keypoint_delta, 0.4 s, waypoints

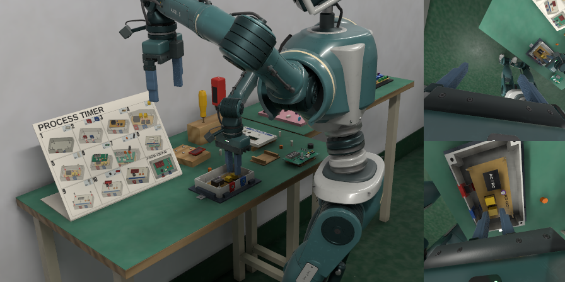R 36 770 1606, 1 100 0, -70 1 71, 24. L -122 379 1238, 0 100 0, 40 0 92, 110. Base. Camera 818, -2 38 92, 100 4 0

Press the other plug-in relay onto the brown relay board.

R499500499485500519519500485 L500500500 B500500500
